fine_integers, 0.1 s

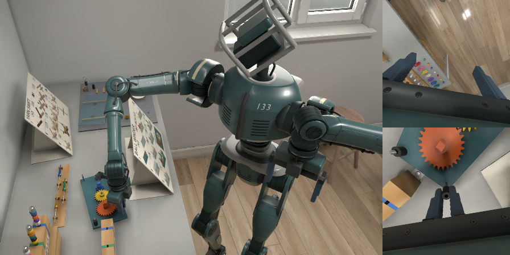R 456 -307 844, 0 -1 -100, -93 -36 1, 13. L 357 260 1249, 0 0 -100, -4 100 0, 110. Base. Camera 1011 389 1932, -64 -44 -63, -58 82 2
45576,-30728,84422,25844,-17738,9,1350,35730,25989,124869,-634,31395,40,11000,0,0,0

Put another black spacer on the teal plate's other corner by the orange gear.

45865,-30544,84122,25960,-17771,-46,0,35835,26007,124829,-635,31405,37,11000,10,3,2
